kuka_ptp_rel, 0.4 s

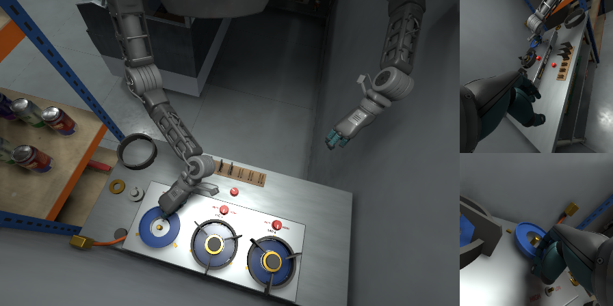R joints 23 4 -36 69 -35 -84 91, 594 -188 100, 15 -19 -97, 57 -79 24, 0, tips 17 38 107, 19 51 108, 6 45 63, -10 42 56. L joints -29 78 11 115 93 -45 -51, 427 381 255, 14 10 -99, -49 87 2, 36, tips 15 -22 124, 24 -72 126, 7 -72 126, -10 -40 66. Torso joints 530. Base. Camera 744 -35 917, -41 7 -91, 8 100 4

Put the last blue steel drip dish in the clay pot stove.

R: PTP_REL {A1 -0.18, A2 -0.04, A3 -0.04, A4 -0.30, A5 -0.14, A6 0.28, A7 0.32}
L: PTP_REL {A1 -0.10, A2 -0.06, A3 0.11, A4 0.04, A5 -0.05, A6 -0.04, A7 0.01}
L: GRIP(35.4)
